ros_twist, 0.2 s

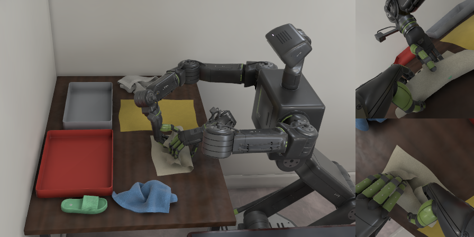R 416 -49 850, -90 -1 -43, 43 11 -90, 35, tips 15 22 124, 21 72 125, 4 72 125, -12 72 122, -28 74 109. L 412 23 837, 28 0 -96, -96 0 -28, 58, tips 15 -4 124, 21 -78 126, 4 -77 125, -13 -70 122, -28 -72 109. Base. Camera 640 1390 1935, -12 -82 -56, -99 11 6

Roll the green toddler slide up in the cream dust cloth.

right_twist: {linear: {x: 0.060, y: -0.005, z: 0.014}, angular: {x: -0.01, y: -0.23, z: -0.02}}
right_gripper: {position: 0.042}
right_thumb: {thumb_x: -0.001, thumb_y: -0.015, thumb_z: 0.001}
right_index: {index_x: 0.001, index_y: 0.013, index_z: 0.001}
right_middle: {middle_x: -0.001, middle_y: 0.015, middle_z: 0.001}
right_ring: {ring_x: 0.000, ring_y: 0.015, ring_z: 0.001}
right_little: {little_x: -0.001, little_y: 0.012, little_z: 0.001}
left_twist: {linear: {x: 0.000, y: 0.000, z: 0.000}, angular: {x: 0.00, y: 0.00, z: 0.00}}
left_gripper: {position: 0.043}
left_thumb: {thumb_x: 0.000, thumb_y: 0.000, thumb_z: 0.000}
left_index: {index_x: 0.000, index_y: 0.000, index_z: 0.000}
left_middle: {middle_x: 0.000, middle_y: 0.000, middle_z: 0.000}
left_ring: {ring_x: 0.000, ring_y: 0.000, ring_z: 0.000}
left_little: {little_x: 0.000, little_y: 0.000, little_z: 0.000}
cmd_vel: {linear: {x: 0.000, y: 0.000}, angular: {z: 0.00}}
